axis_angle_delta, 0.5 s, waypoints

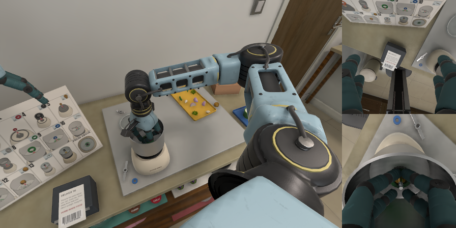R 414 -254 176, 2 -1 -100, 97 24 2, 0, tips 18 -4 131, 19 11 131, -19 13 130, -19 -11 130. L 578 0 380, 0 0 -100, 0 -100 0, 112, tips 19 66 131, 19 -66 131, -19 -66 131, -19 66 131. Base. Head -46 46. Camera 110 -60 657, 47 -50 -72, -72 -69 0

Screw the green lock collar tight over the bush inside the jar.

right position: 0.0 0.0 -1.6; rotation: 0.14 -0.99 0.02 0.2; gripper: 0.0; thumb: 0.0 0.2 0.0; index: 0.0 -0.8 -0.1; middle: 0.0 -0.8 0.0; ring: 0.0 0.7 0.0
left position: 0.0 0.0 0.0
base: 0.0 0.0 0.0
